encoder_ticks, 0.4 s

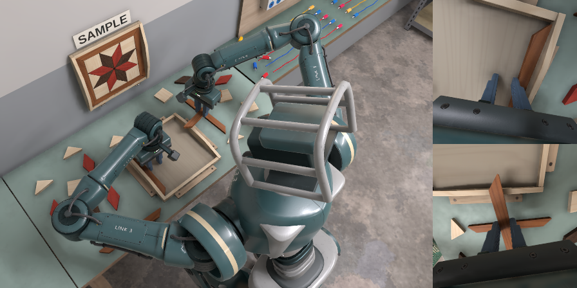R joints 125 27 -122 104 -62 70 -38, 433 -106 59, 0 -1 -100, 98 20 0, 20. L joints 88 40 -84 116 -89 95 -104, 393 127 21, 0 0 -100, 0 100 0, 26. Torso joints 253. Base. Camera -122 422 1051, 36 -40 -84, -67 -74 6
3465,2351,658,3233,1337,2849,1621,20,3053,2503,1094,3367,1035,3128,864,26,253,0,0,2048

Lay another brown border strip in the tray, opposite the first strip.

3487,2295,637,3225,1377,2816,1945,12,3089,2495,1120,3330,1077,3164,915,46,253,0,0,2048
